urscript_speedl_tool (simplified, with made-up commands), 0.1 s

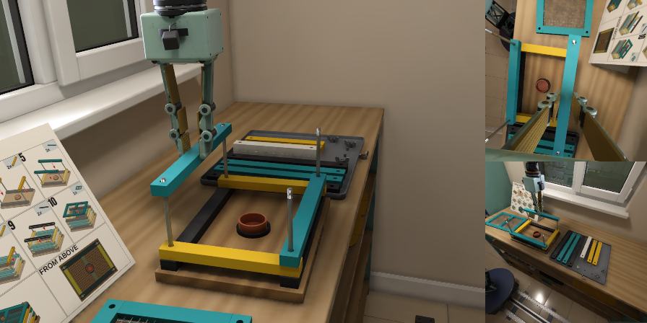R -104 289 831, 1 100 0, -96 1 29, 29. Base. Camera 492, -2 37 93, 100 5 0

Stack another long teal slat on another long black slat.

speedl(in_tool([0.000, 0.000, 0.000, 0.00, 0.00, 0.00]), a=5)
rq_move(237)
set_base([0.000, 0.000, 0.00])
